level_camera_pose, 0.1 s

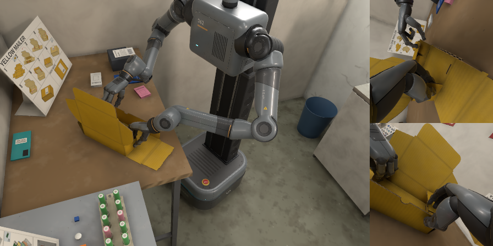R -288 866 916, -27 89 -37, -53 -46 -71, 34, tips 16 23 123, 26 74 125, 6 72 124, -13 42 59. L -170 909 740, -38 86 -33, 76 10 -64, 0, tips 15 -40 122, 24 -53 124, 6 -53 124, -13 -54 121. Base. Camera 1743, 4 72 69, 100 -5 0
R428717479473589463447454429034t500500500i500500500m500500500r500500500 L458727435462586467576510436000t500500500i500500500m500500500r500500500 B500500500

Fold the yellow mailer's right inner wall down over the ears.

R429717479476590464455456422033 L457727435462586467576510436000t505476490i498521489m500506497r500502499
